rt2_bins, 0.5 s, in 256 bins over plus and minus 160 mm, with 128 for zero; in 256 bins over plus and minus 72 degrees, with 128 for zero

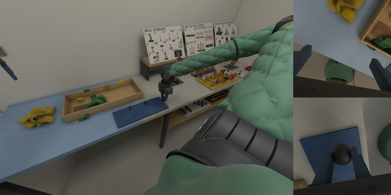R 492 -570 863, 0 0 -100, -97 26 0, 32. L 857 159 1147, 0 0 -100, 0 -100 0, 110. Head -42 41. Camera 124 -60 1410, 56 -50 -66, -67 -74 0

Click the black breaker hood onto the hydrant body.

0 164 58 172 128 128 128 204 128 128 128 128 128 128 0 128 128
